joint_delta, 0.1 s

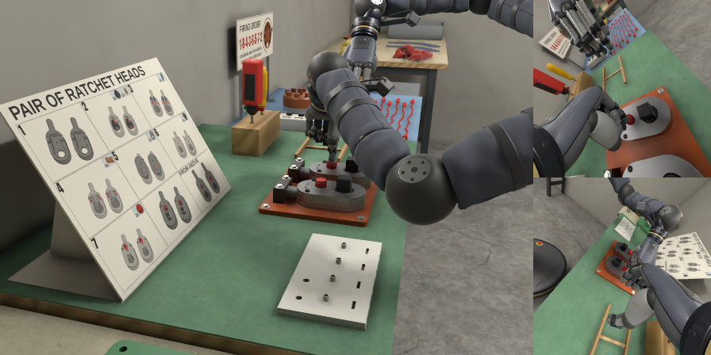R joints 113 58 -113 98 133 -64 -60, 495 -221 154, 0 0 -100, 4 100 0, 68, tips 15 5 124, 21 88 126, 4 88 125, -12 88 122, -27 91 109. L joints 60 15 -55 87 72 -76 -23, 534 -51 67, 2 -3 -100, -17 98 -3, 0, tips 21 -44 80, 18 -45 124, 6 -43 75, -10 -40 67, -22 -39 60. Torso joints 682. Base. Camera 366 967 422, 27 -89 -37, -96 -29 0

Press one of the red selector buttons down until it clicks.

R498494501491503497498501t500500500i500500500m500500500r500500500l500501500 L487502489488494502489500t500500500i499497501m500500500r500500500l501500500 T499 B500500500
